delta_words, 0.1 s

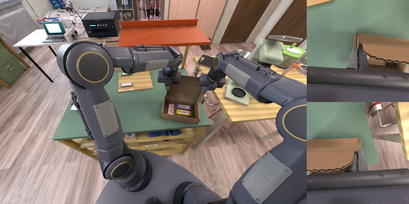R 289 455 439, 4 97 24, 99 0 -14, 2. L 81 456 467, 3 97 24, 99 0 -15, 2. Base. Camera 649, 0 79 62, 100 0 0

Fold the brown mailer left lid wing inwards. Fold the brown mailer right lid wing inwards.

R left 5 down 7 near 16 tipaway 7 cw 4 close 2 L down 5 near 16 tipaway 7 ccw 4 tipright 2 close 2 B500500500
